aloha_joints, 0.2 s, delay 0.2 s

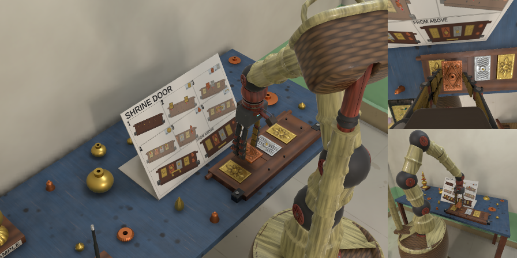R joints 36 -14 33 117 2 44 -23, 345 -219 96, 2 1 -100, -25 -97 -2, 55. Torso joints 94. Base. Camera -198 1003 1422, 38 -62 -69, -85 -52 1
[0.626, -0.237, 0.568, 2.035, 0.032, 0.761, -0.399, 0.42, 0.094, 0.000, 0.000, 0.000]

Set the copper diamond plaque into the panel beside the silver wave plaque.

[0.684, -0.188, 0.586, 2.008, 0.010, 0.742, -0.479, 0.34, 0.094, 0.000, 0.000, 0.000]
